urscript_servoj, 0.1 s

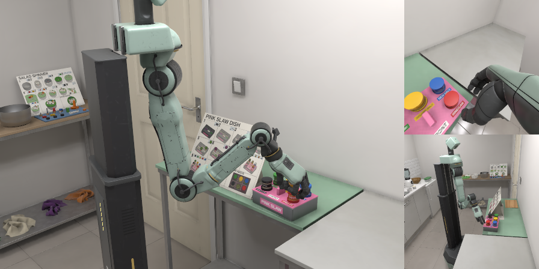R joints 34 3 130 3 -102 34, 475 -204 134, 18 33 -93, 52 -83 -20, 51, tips 20 21 148, 31 91 150, 8 91 149, -14 48 80. Torso joints 701. Base. Camera -447 -1449 891, 39 86 -33, 90 -43 -4
servoj([0.5947, 0.0440, 2.2749, 0.0583, -1.7855, 0.5896])
rq_move(142)
set_thumb([0.020, 0.021, 0.148])
set_index([0.031, 0.091, 0.150])
set_middle([0.008, 0.091, 0.149])
set_ring([-0.014, 0.048, 0.080])
set_torso([0.701])
set_base([0.000, 0.000, 0.0000])

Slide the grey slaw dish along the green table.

servoj([0.5817, -0.0038, 2.3161, 0.0306, -1.8064, 0.7343])
set_middle([0.008, 0.092, 0.149])
set_base([0.000, 0.000, 0.0001])
